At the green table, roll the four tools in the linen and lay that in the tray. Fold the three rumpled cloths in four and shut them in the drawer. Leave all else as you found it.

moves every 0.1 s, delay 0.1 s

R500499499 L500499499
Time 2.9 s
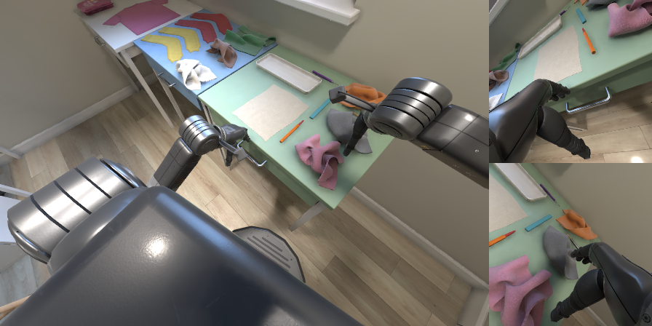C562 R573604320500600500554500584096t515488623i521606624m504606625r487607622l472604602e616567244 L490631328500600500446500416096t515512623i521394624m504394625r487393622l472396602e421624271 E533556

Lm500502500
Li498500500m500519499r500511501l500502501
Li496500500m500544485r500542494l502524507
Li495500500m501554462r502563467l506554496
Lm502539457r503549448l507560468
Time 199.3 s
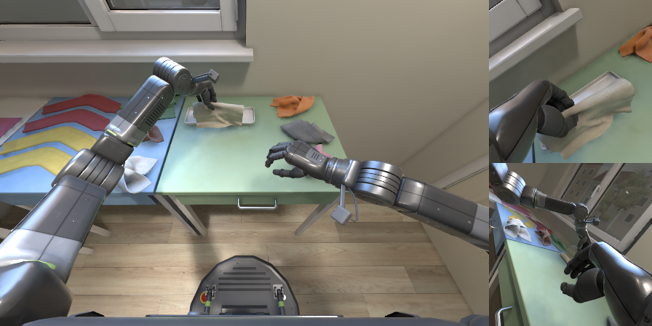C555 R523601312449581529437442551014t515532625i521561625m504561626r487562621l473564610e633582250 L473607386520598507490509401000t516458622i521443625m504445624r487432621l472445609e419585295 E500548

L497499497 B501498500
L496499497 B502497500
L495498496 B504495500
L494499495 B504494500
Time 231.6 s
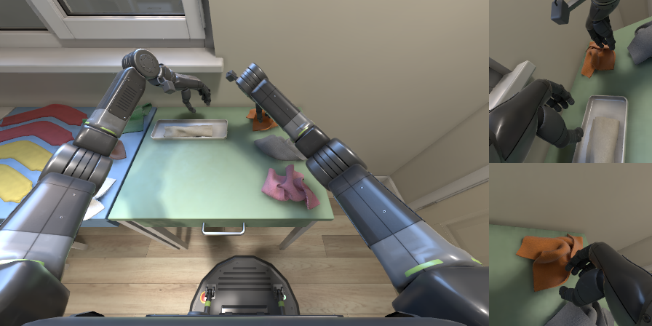C555 R522618384500600499567500574033t515523625i521571626m504571626r487571621l473574610e552581303 L462605384511599509424514436045t515483624i521423625m504423625r487422622l473420609e416581295 E500548

R495521511499506502500t500494500i500506500m500506500r500506500l500506500e475481501
R498519506e481488501
R500517502e488495500
R501513500e494498499
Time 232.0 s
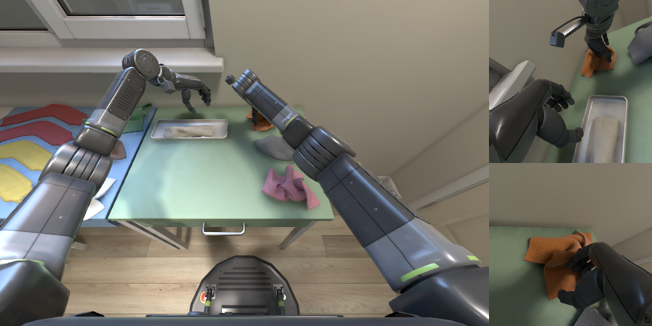C555 R521627389498600498572503570044t515517625i521577626m504577626r487577622l473580610e545575303 L462606384511599509424514436045t515483624i521423625m504423625r487422622l473420609e416581295 E500548

R502510499e496499499 L501498499
R502504498
hold
hold
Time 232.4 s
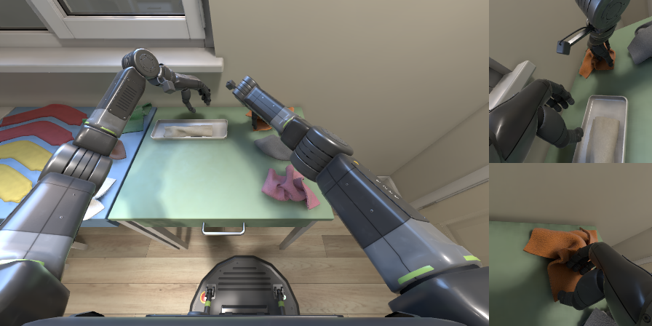C555 R521630389498600498571503570045t515517625i521577626m504577626r487578622l473580610e544576303 L462605384511599509424514436045t515483624i521423625m504423625r487422622l473420609e416581295 E500548

R501499498
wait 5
R501499497
R501501497
R502502498
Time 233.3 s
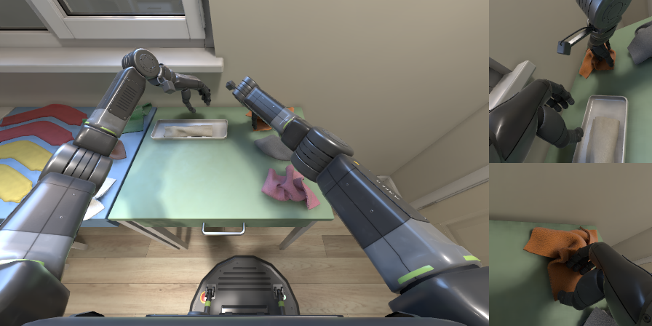C555 R521631388498600498571503570045t515517625i521577626m504577626r487578622l473580610e545576303 L462605384511599509424514436045t515483624i521423625m504423625r487422622l473420609e416581295 E500548

R501502499
R501502498
R501502498
hold
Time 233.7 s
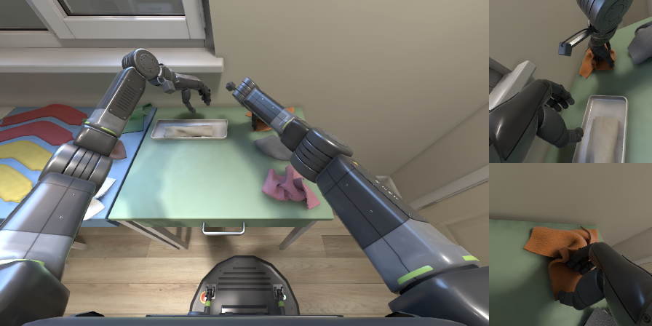C555 R521631389499600499571502570045t515517625i521577625m504577625r487578622l473580610e544576303 L462605385511599509424514436045t515483624i521423625m504423625r487422622l473420609e416581295 E500548

R501502498
Rt500501500i500499500m500498500r500498500l500498500
R502503499i500498500
R503502500t500504499i500499500m500500501r500496500l500496500
Rt501510498i500497499m500499500r500495500l500495500
R502502499t501516497i500494499m500498500
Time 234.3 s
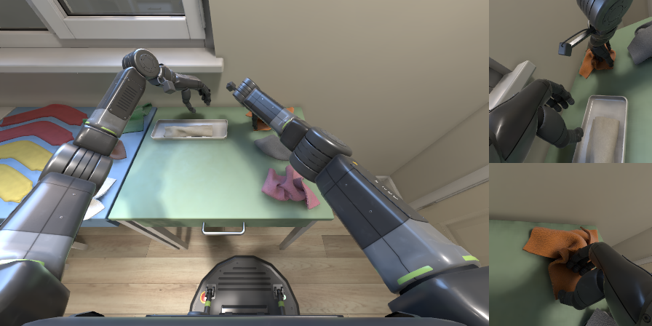C555 R521631389499600499571502570038t515521624i521574625m504574625r487574622l472576610e544576303 L462605385511599509424514436045t515483624i521423625m504423625r487422622l473420609e416581295 E500548

R503502499t501517496i500492499m500497499r500497500l500497500
R502502499t501513497i500493499m500497500r500498500l500498500
R502502499t501508498i500494499m500496500r500497500l500497500
R502502499t500505499i500495499m500497500r500496500l500496500
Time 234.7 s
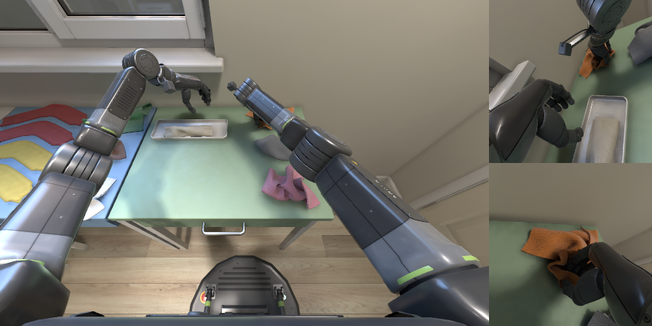C555 R522632390499600499571502570015t516539620i521566624m504570624r487570621l472572610e543575303 L462605385511599509424514436045t515483624i521423625m504423625r487422622l473420609e416581295 E500548

R502502499i500496500m500497500l500496500
R502501499t500503500i500496500m500497500r500497500l500497500
R502502499t500503500r500497500l500497500
R502502499t500503500i500497500m500498501r500497500l500497500
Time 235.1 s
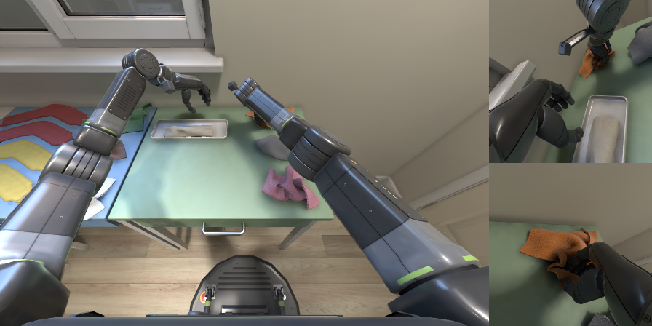C555 R522632391499600499572502570008t516542620i521562624m504566623r487566621l472568610e542575303 L462605385511599509424514436045t515483624i521423625m504423625r487422622l473420609e416581295 E500548

Rt500504499i500496499m500498500r500497500l500497500
R502502499t500504499m500498501l500497500
Ri500496499m500498500r500498500
R502502499t500505499r500498500
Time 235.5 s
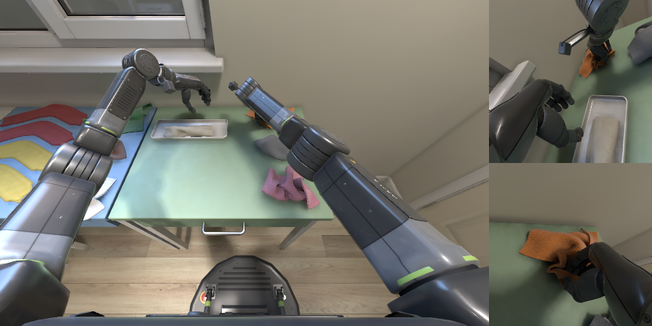C555 R523632391499600498571502570005t516542621i521561623m504563623r487563622l472564610e542574303 L462605385511599509424514436045t515483624i521423625m504423625r487422622l473420609e416581295 E500548

R503502499500501501500m500498500l500499500
R503502499
R503502500t500506498i500496500r500498500l500499500
R503502500l500499500
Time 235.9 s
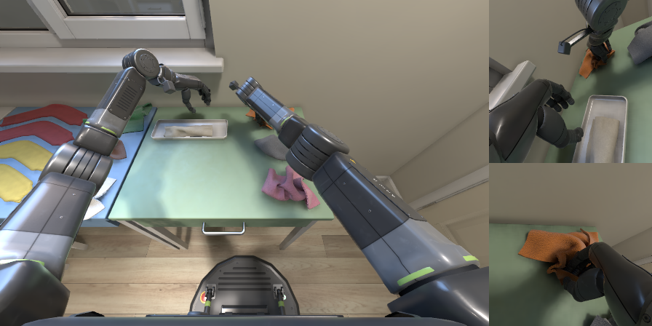C555 R523632392498600499572502569004t516542621i521560624m504562623r487561622l472563610e541573303 L462605385511599509424514436045t515483624i521423625m504423625r487422622l473420609e416581296 E500548

R503502499t500507498i500495499m500499501l500498500
R503502499m500498500r500498500
Rt500508497
R503503499i499495499m500498500l501499500
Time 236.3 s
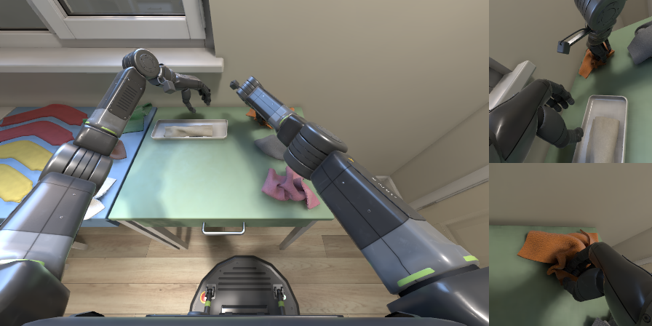C555 R524632392498600499572502569004t516542622i521560624m504561624r487559622l472561610e539572303 L462605385511599509424514436045t515483624i521423625m504423625r487422622l473420609e416581296 E500548

hold
R503502498t500509497
Ri500495498r500499500l500499500
Ri500494498m500498500
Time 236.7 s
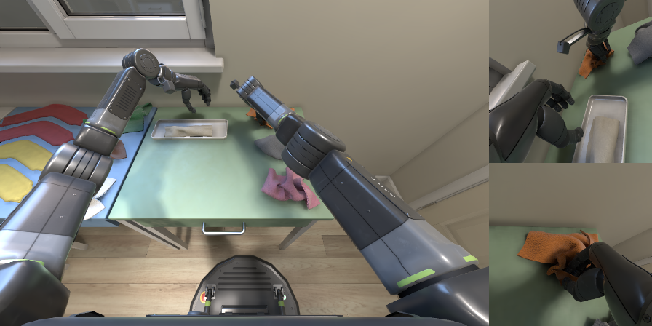C555 R524632393498600499572502569004t516541622i520559624m504561624r487559622l473560610e539572303 L462605385511599509424514436045t515483624i521423625m504423625r487422622l473420609e416581296 E500548

R502502497
Rr500499500
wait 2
R503496496500497500500t501510496 L503499500
R504490495500493500500e535511505 L506500500500501500500
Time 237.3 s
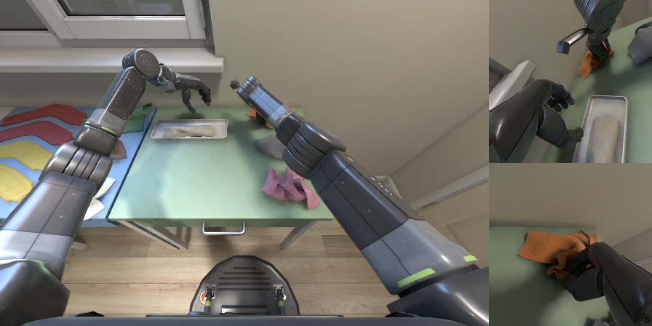C555 R524631392498600499571502570004t516542622i520560625m504561624r487558622l473560610e541573303 L462605385511599509424514436045t515483624i521423625m504423625r487422622l473420609e416581296 E500548

R506483493500488499500m501497499l500499500 L509500501500502501500
R507477492501485499500 L511500501500502501500
R508478491501483499500 L510500501500502501500
R510482492501483499500 L511501501499502501500
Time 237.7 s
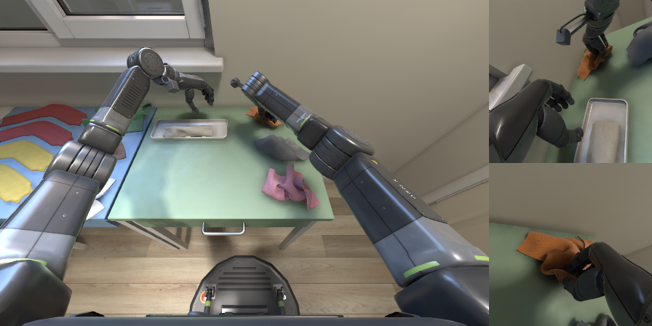C555 R526624389500600500556500583004t517542622i521560625m504561624r487558622l472559610e560577304 L465606385510599508422513438045t515483624i521423625m504423625r487422622l473420609e419580297 E500548

R510485493501483500500 L511501502499502501500
R511485493501482500500 L511501502499502501500
R511486493501482500500 L511501502500502501500
R511486493502482500500 L511500501500502501500
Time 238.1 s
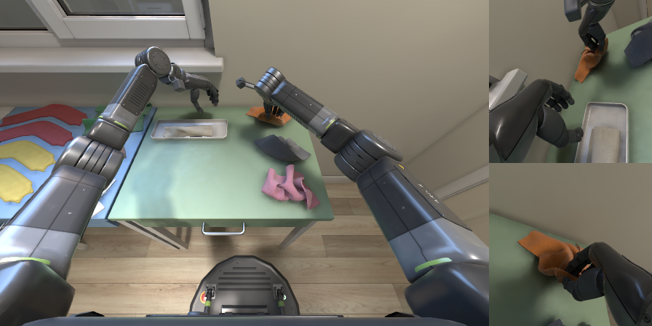C555 R530618387501600501534498594003t517542622i521560625m505560624r487558622l472559610e573579302 L469607386509599507420511441045t515483624i521423625m504423625r487422622l473420609e423579299 E500548

R511487494502483500500 L511501501500502500500
R511486494501483500500 L511501501500502500500
R511486494501482501500 L511502502500502501500
R511487494501482501500 L510501502500502501500
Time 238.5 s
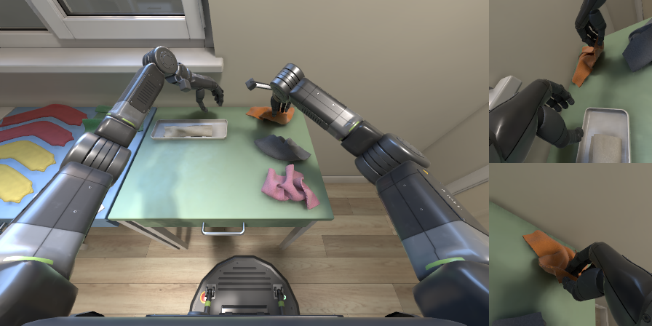C555 R534613385500600504510496599003t518542622i521560625m505560624r487558622l472559610e584579300 L474608388509599506419511443045t515483624i521423625m504423625r487422622l473420609e427578300 E500548

R511489495501482500500 L511501501499502501500
R511490497501483500500 L510500501500502501500
R511491497501483501500 L510501501500502501500
R512492498501483501500 L510501502500502501500
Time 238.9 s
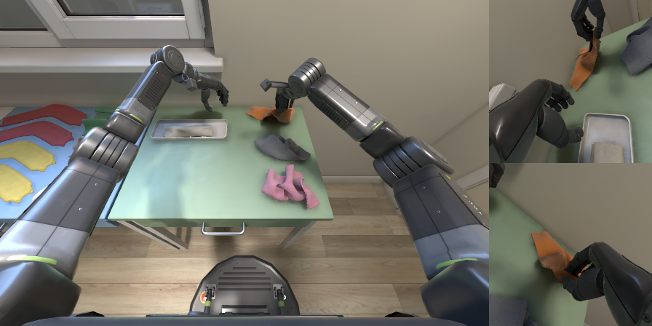C555 R539610384499600505486495599003t518542622i520560625m505560624r487558622l472559610e592578297 L478609389507600505417509445045t515483624i521423625m504423625r487422622l473420609e431576302 E500548

R512492498502482501500 L511501501499502501500
R511493498501482501500 L510500501500502500500
R511493497501483500500 L510501501500502500500
R511493498501483500500 L509501502500502501500
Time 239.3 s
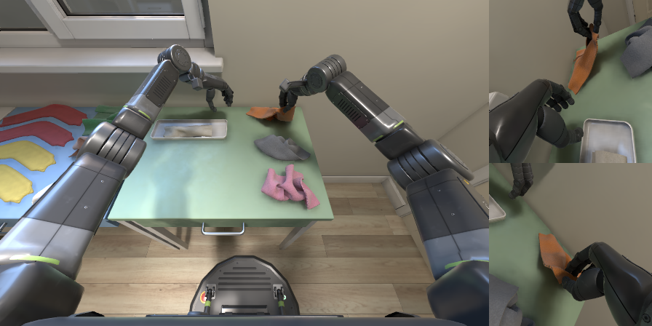C555 R543607383497600506462493592003t518542622i520560625m505560624r487558622l472559610e597577295 L482610390507600504415508448045t515483624i521423625m504423625r487422622l473420609e436574304 E500548

R510493498501484501500 L509501501499502501500
R509494498501487501500 L507500500
R506495498501490500500 L506500500500501500500
R504496498500493500500 L503500500
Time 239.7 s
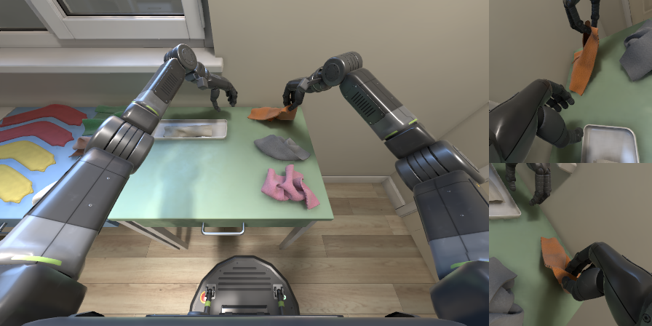C555 R547605383495600507446492583003t519542622i520560625m505560624r487558622l472559610e600576293 L485610391506600503414507449045t515483624i521423625m504423625r487422622l473420609e441571305 E500548

R501497499500496500500 L502499499500501500500
R500498499
hold
hold
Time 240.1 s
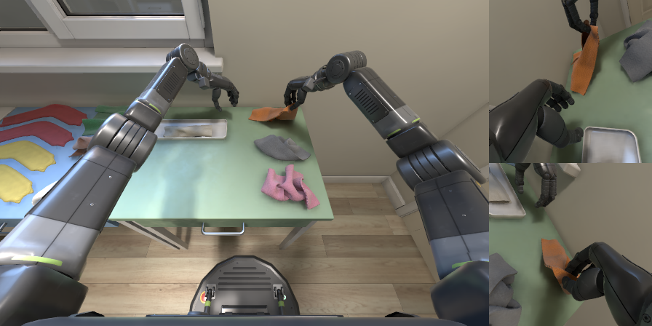C555 R547605383495600506443492581003t519542622i520560625m505560624r487558622l472559610e600576293 L486610391506600503414507450045t515483624i521423625m504423625r487422622l473420609e442570305 E500548

hold
hold
hold
R498499499 L499499497
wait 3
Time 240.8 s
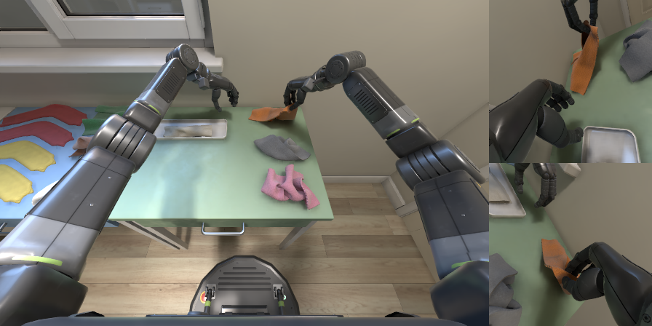C555 R547605383495600506443492582003t519542622i520560625m505560624r487558622l472559610e599576294 L486610391506600503414507450045t515483624i521423625m504423625r487422622l473420609e441571305 E500548

hold
R499499499
R497499499500499500500 L497498497 B500500498
R493499499 L493498496500499500500 B501500496
R490498499500498500500 L489499495500498500500 B503500492
R486498499500498500500 L485500494500497500500 B504500489
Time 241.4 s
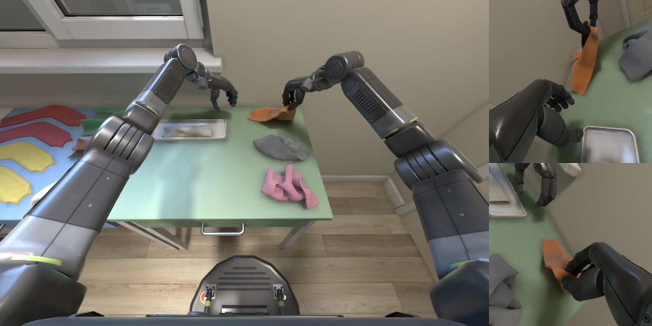C555 R545605383495600506441492581003t519542622i520560625m505560624r487558622l472559610e598576295 L484610390506600503414507449045t515483624i521423625m504423625r487422622l473420609e439573305 E500548

R483499499500497500500 L482500493500497500500 B504500486
R479499498500497500500 L479499491500497500500 B505500484
R477498497500496500500 L476498488500496500500 B506500482
R475498497500496500500e487497507 L474498487500496500500 B507500480
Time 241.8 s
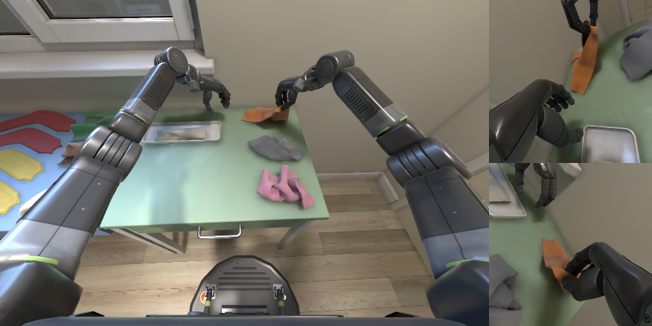C555 R537605383494600506438492578003t519542622i520560625m505560624r487558622l472559610e594576296 L476610387505600504417507445045t515483624i521423625m504423625r487422622l473420609e429578301 E500548

R472499497500495500500e486497507 L472499486500495500500 B507499478
R472498496501495500500 L472499486500495500500e471508487 B507499476
R471499495500495500500 L471499485500495500500 B507500476
R471498495500495500500 L471498484500495500500 B508500476
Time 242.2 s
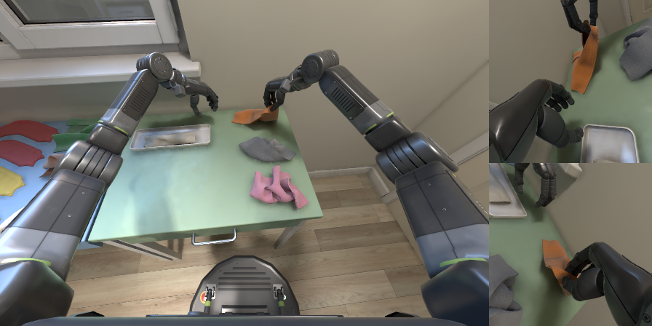C555 R526605382494600506433492574003t519542622i520560625m505560624r487558622l472559610e589576299 L464610381505600504421507439045t515483624i521423625m504423625r487422622l473420609e417582295 E500548

R470499495500495500500 L471499484500495499500 B508500476
R472499495500495500500 L472499485500495500500 B507500476
R475499494500495500500 L475499484500496500500 B507500477
R476498493501496500500 L476498484500496500500 B507499479
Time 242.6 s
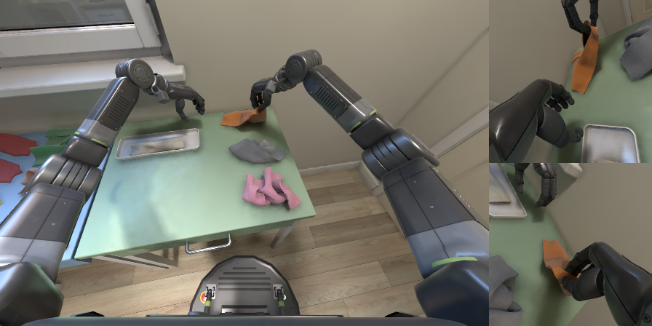C555 R515605380494600505428492569003t519542622i520560625m505560624r487558622l472559610e582575301 L453610375505600505425507434045t515483624i521423625m504423625r487422622l473420609e407585288 E500548

R478498494501496501500 L479499486500496500500 B506499481
R481499495500497501500 L482500488499497500500 B505500484
R485499495500497500500 L485499489499498500500 B504500486
R487498495500498500500 L487498490500498500500 B504500489
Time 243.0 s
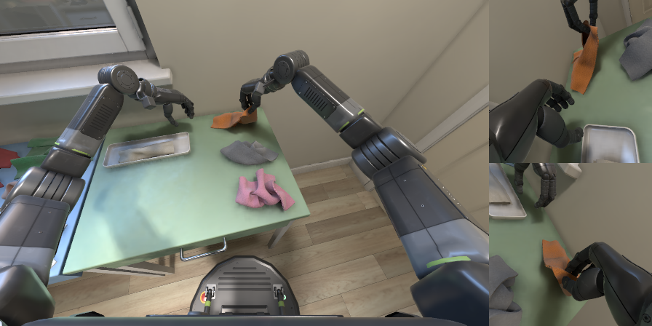C555 R507605378493600505425492565003t519542622i520560625m505560624r487558622l472559610e578576303 L445610370505600505428507431045t515483624i521423625m504423625r487422622l473420609e400586283 E500548

R491499496500498500500 L492498492500498500500 B502500491
R496499497 L496498495 B502500495
R498499498 L499499497
hold
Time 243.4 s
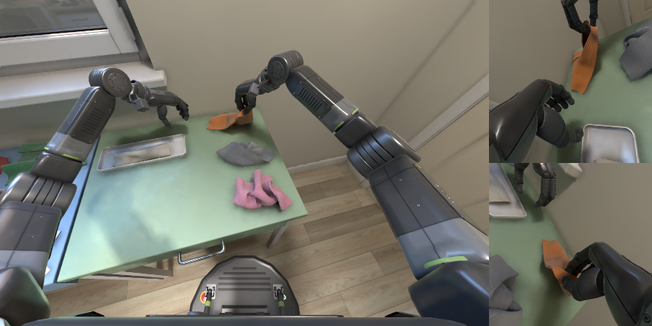C555 R504605377493600505424492564003t519542622i520560625m505560624r487558622l472559610e576576303 L443610369505600505429507429045t515483624i521423625m504423625r487422622l473420609e398587281 E500548

hold
hold
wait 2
R501500499 L506501503
L511503506500501501500l500501500
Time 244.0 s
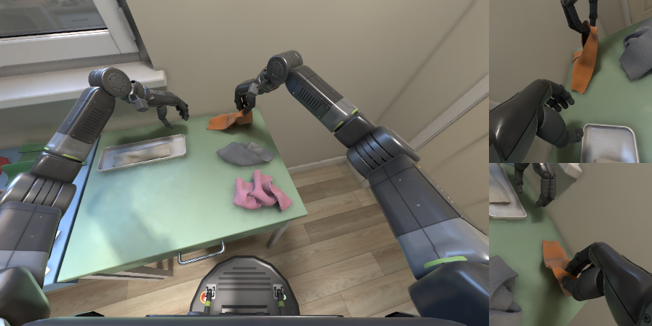C555 R504605377493600505424492564003t519542622i520560625m505560624r487558622l472559610e576576303 L443611369505600505429507430045t515483624i521423625m504423625r487422622l473420609e399587281 E500548

R500501499 L517506511500502502500
R500501500 L519507513500503503500r500501500
L521508515499503503500i500501500m500501500
R500501499 L521507515499502503500i500499500m499500500
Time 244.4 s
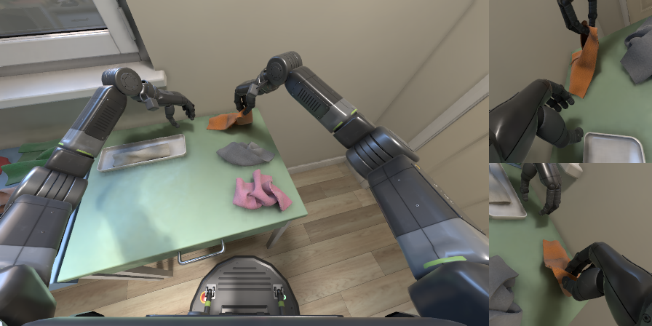C555 R503606377493600505424492564003t519542622i520560625m505560624r487558622l472559610e576576303 L449614373503600504427505432045t515483624i521423625m504423625r487422622l473421609e406586287 E500548

R500501499 L522508515500502503500t500495500i500502500m500501500
R500501499 L522508515500503502500t500499500i500501500r500501500l500501500
R501500500 L522508515500503502500t500496500i500502500m500502500
R500501499 L521507515500502503500t500501500i500500501m501500500
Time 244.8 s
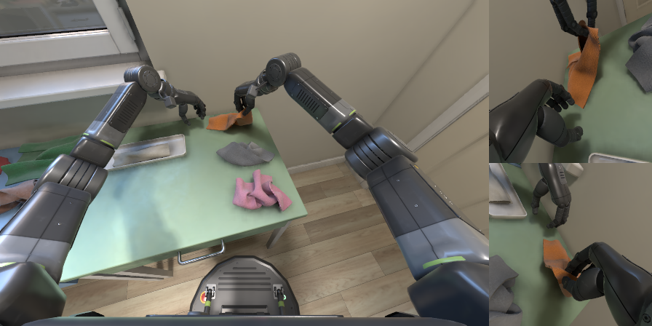C555 R503607378493600505424492564003t519542622i520560625m505560624r487558622l472559610e575576303 L457617380500600502425501434042t515481624i521424625m504424625r487423622l473421609e416584294 E500548

R500501499501501500500 L521508514500502503500i500500501m500501500
R500501499 L521509514500503503500i499500500
R500501500 L520512513i500500499
R500501499 L518515511501502502500
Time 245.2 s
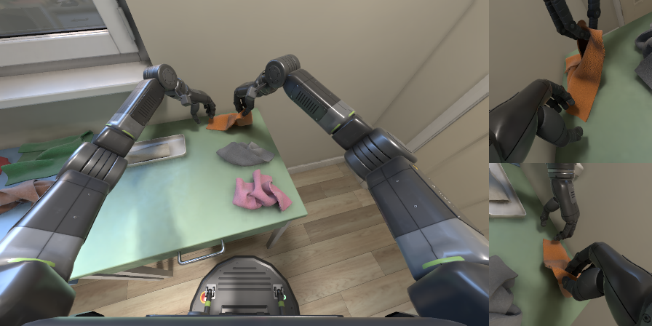C555 R503608378493600506424491565003t519542622i520560625m505560624r487558622l472559610e575577303 L465622386496600502422498437042t515482624i521425626m504425625r487424622l473422609e427581299 E500548

R500501499 L512517508
R500500499 L508516505m500499500
R500500499 L505513502
R499500499 L504509501
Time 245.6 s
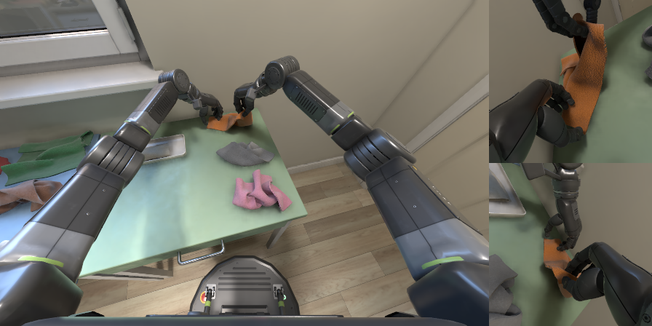C555 R503608378493600506424491565003t519542622i520560625m505560624r487558622l472559610e575577303 L470628390494600502421497438042t515482624i521424625m504425625r487424622l473422609e433581301 E500548

L502505499
Li500499501
hold
Lm500498501
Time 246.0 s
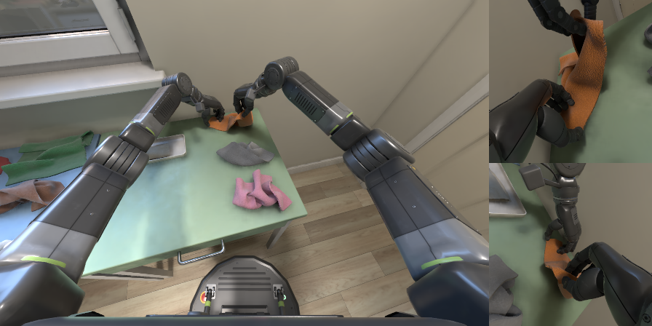C555 R502609378493600506424491565003t519542622i520560625m505560624r487558622l472559610e575577303 L471630391495600504422498438041t515482624i521426625m504426625r487424622l473422609e434581301 E500548

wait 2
Li501498500
R502498500 Li501497500m500497501
Lm500497502
hold
Li500497501m500497502
hold
Lm500497501
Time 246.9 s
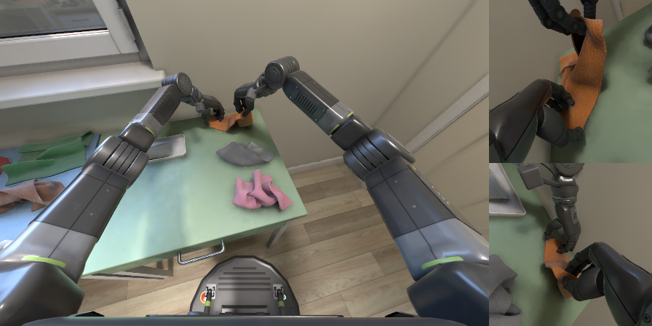C555 R503608378493600506424491565003t519542622i520560625m505560624r487558622l472559610e575577303 L470630391495600504422498438042t515482624i521425626m504425626r487424622l473422609e434582301 E500548

L501502498499501501500
L501500497500503502500
L502498496501506503500
L503499496502510503500
L504500496502512502500m500498500
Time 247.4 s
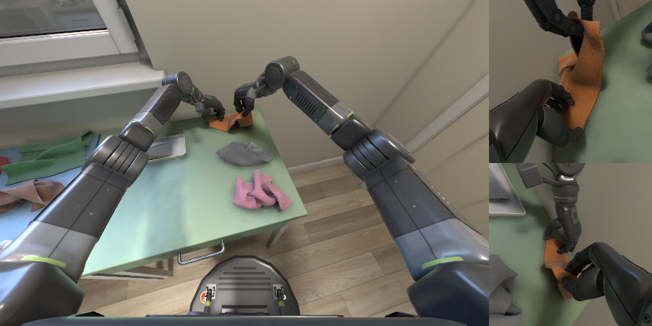C555 R503609378493600506424491565003t519542622i520560625m505560624r487558622l472559610e575577303 L471629390493600505418497442043t515482624i521423626m504424626r487424622l473422609e434581301 E500548

L504501496502512502500
L503501496502512502500i500500499
L504501495503512502500
L504502495503512502500m500499500
